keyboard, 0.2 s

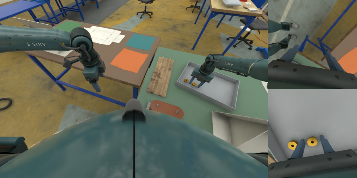R 427 563 436, 1 100 0, 83 -1 -56, 48. L -166 386 313, 0 100 0, -4 0 100, 86. Base. Head 0 55. Camera 1420, 0 82 57, 100 0 0

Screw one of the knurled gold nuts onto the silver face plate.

R> x40
